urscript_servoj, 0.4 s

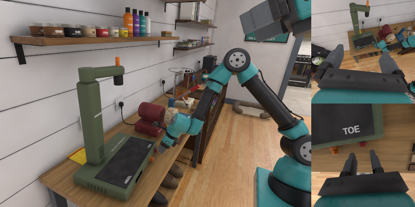R joints -11 42 124 -113 21 -71, 619 -66 50, 42 6 -91, 15 -99 0, 36. L joints -65 -26 120 -59 67 -132, 305 187 644, 87 -16 -47, -27 -95 -17, 94. Camera 303 649 628, 42 -82 -38, -88 -47 4
servoj([-0.2000, 0.7365, 2.1628, -1.9799, 0.3663, -1.2349]) # right
rq_move(158) # right
servoj([-1.1407, -0.4451, 2.0917, -1.0368, 1.1694, -2.3100]) # left
rq_move(0) # left

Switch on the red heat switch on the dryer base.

servoj([-0.2087, 0.8054, 2.0841, -1.7432, 0.3517, -1.4451]) # right
servoj([-1.1395, -0.4449, 2.0915, -1.0362, 1.1681, -2.3108]) # left
